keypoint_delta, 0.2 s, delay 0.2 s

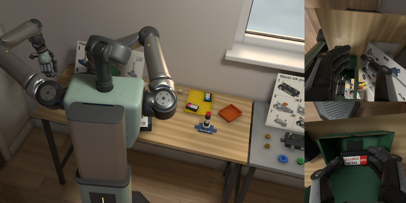R -265 1300 1370, -1 100 0, -97 -1 26, 62, tips 0 -40 145, 23 38 147, 0 39 147, -23 39 147. L -531 1245 1517, 25 96 -7, 27 0 96, 24, tips 0 22 145, 23 -20 146, 0 -20 146, -23 -20 146. Base. Camera 1430, 2 69 72, 100 -2 0

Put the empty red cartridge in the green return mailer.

R500507502486500504515500496t500528494i500485498m500483498r500484498 L500500500501500504499500495t500500500i500500500m500500500r500500500 B500500500
